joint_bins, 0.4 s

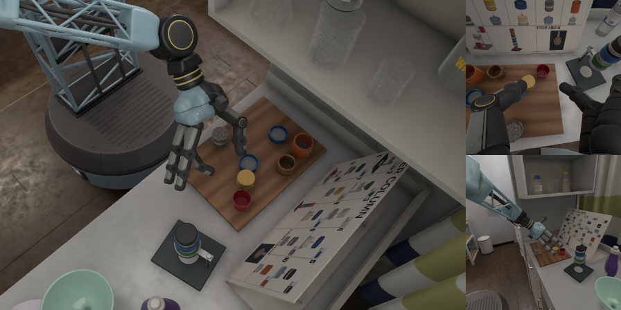R joints 68 71 68 132 39 -58 6, 703 -139 132, 68 -14 -72, -17 -99 3, 63, tips 0 -44 176, 30 125 157, 0 42 178, -30 125 157. Torso joints 499. Camera 968 -471 909, -28 39 -87, 74 67 6

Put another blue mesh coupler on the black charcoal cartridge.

93 140 126 129 132 103 143 106 128 128 128 128 128 128 128 128 128 128 128 128 129
